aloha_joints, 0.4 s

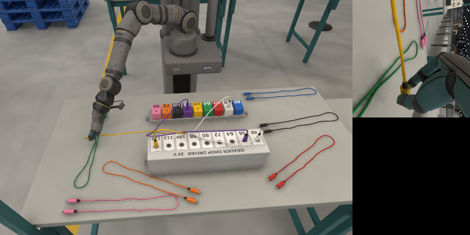R joints 55 62 25 73 69 -9 -139, 554 -407 48, 3 -58 -82, 100 2 2, 2, tips 12 28 104, 13 48 106, 6 37 53. Torso joints 583. Base. Camera 1148 -104 748, -69 4 -72, 7 100 -1
[0.961, 1.081, 0.434, 1.280, 1.204, -0.160, -2.422, 0.03, 0.012, 0.028, 0.104, 0.013, 0.048, 0.106, 0.006, 0.037, 0.053, 0.583, 0.000, 0.000, 0.000]

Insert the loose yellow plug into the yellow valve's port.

[0.923, 0.924, 0.433, 1.327, 1.728, -0.292, -2.723, 0.01, 0.014, 0.042, 0.099, 0.016, 0.033, 0.100, 0.006, 0.038, 0.052, 0.583, 0.000, 0.000, 0.000]
